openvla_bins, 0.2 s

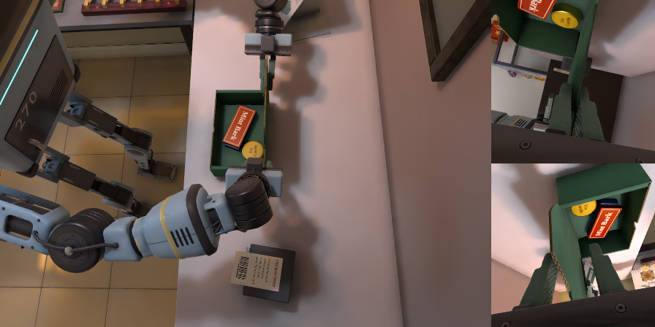R 28 6 859, 11 -31 95, -99 -4 10, 38. L 52 -194 942, -4 98 21, 99 5 -9, 6. Base. Camera 1005, -9 -30 -95

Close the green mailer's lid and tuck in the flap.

119 145 133 118 128 129 88 128 128 128 128 128 128 0 128 128 128
